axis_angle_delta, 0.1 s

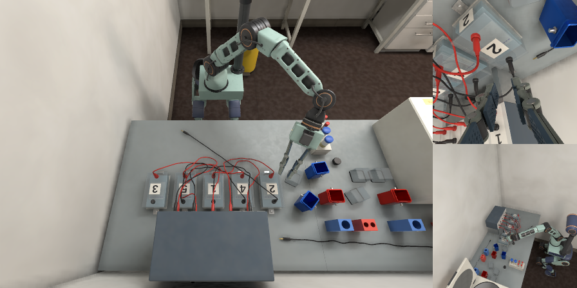R 657 268 180, 63 -31 -71, 45 89 1, 24. Base. Camera 887 5 889, -44 0 -90, 0 100 0

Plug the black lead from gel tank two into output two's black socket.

position: -3.8 -4.1 0.4; rotation: 0.11 0.03 -0.99 10.1
base: 0.0 0.0 0.0
